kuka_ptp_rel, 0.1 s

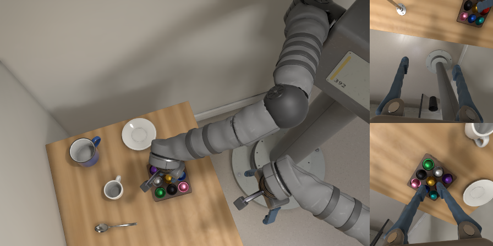R joints 111 -23 141 84 44 62 109, 592 -285 77, 0 0 -100, 20 -98 0, 30. L joints 96 14 -88 93 134 -114 87, 491 -24 229, 0 0 -100, -51 -86 0, 124. Camera 757 -86 1228, -27 -23 -94, -66 75 1

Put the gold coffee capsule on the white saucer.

R: PTP_REL {A1 -1.10, A2 0.14, A3 -0.04, A4 -0.52, A5 0.79, A6 -0.70, A7 0.08}
L: PTP_REL {A1 0.03, A2 0.04, A3 0.00, A4 0.10, A5 0.00, A6 0.02, A7 0.05}
